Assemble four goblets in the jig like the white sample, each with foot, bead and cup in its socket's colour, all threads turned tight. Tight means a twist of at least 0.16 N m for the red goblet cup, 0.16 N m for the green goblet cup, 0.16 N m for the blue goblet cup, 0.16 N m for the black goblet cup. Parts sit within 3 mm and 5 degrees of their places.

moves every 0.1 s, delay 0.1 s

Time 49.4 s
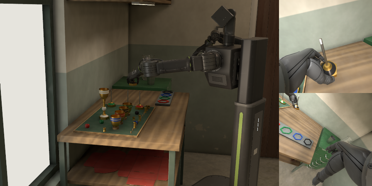C513 R614593909500600500410500543081t513490603i518589604m503590605r489590602l476588586e706570888 L492627852501588548600500497031t513491605i512432605m505462553r492466548l482466544e520586754

L550510551500519500500e511507540
R500499498 L551509550500519500500e513506541
L552510549501519500500e514504539
L553510548501519500500t502476496r499499500
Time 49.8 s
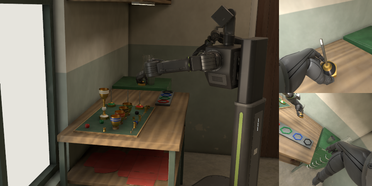C513 R614593909500600500410500543081t513490603i518589604m503590605r489590602l476588586e706569888 L508631869511588546597500477031t511491605i512432605m505462553r492465547l482465543e523588766

L554510547501520500500
L555509546501520500500
L556510544500520500500e524506541
L556511542500519500500e526504540
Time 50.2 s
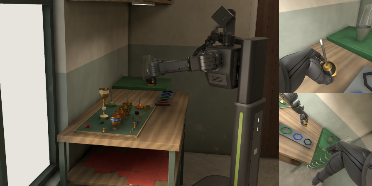C513 R614593909500600500410500543081t513490603i518589604m503590605r489590602l476588586e706569888 L525634884521588543590500456031t511491605i512432605m505462553r491464547l482465543e528590779

L555515540501518500500
L551519536501514500500
L544523530501510500500t503476496
L536522523
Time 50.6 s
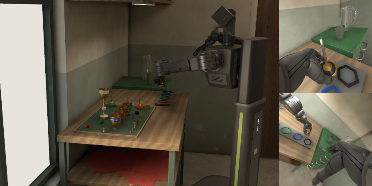C513 R614593909500600500410500543081t513490603i518589604m503590605r489590602l476588586e706569888 L545640899530588538579500438031t511491605i512432605m505462553r491464547l482465543e537592791

L527520516
L518514510
hold
L504502501500500500500
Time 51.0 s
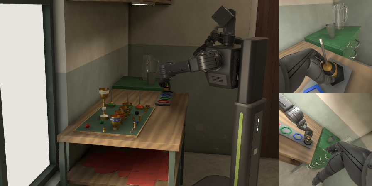C513 R614593909500600500410500543081t513490603i518589604m503590605r489590602l476588586e706569888 L553646905531588537577500436031t512491605i512432605m505462553r491464547l482465543e545596798

hold
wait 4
L500499498
L499499497
hold
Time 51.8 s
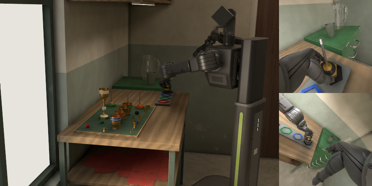C513 R614593909500600500410500543081t513490603i518589604m503590605r489590602l476588586e706569888 L554647905531588537576500436031t512491605i512432605m505462553r491464547l482465543e546597799

hold
hold
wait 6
L503501503
L505505506
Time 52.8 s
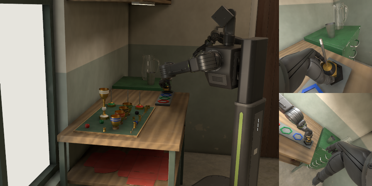C513 R614593909500600500410500543081t513490603i518589604m503590605r489590602l476588586e706569888 L554647905531588537576500436031t512491605i512432605m505462553r491464547l482465543e546597799

L506508507
L504508505
L503507503
L501505500501499500500
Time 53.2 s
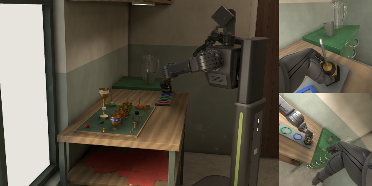C513 R614593909500600500410500543081t513490603i518589604m503590605r489590602l476588586e706569888 L555649907531588536576500435031t512491605i512432605m505462553r491464547l482465543e549598801

L501504499
L500503499
L500503499
L500503499
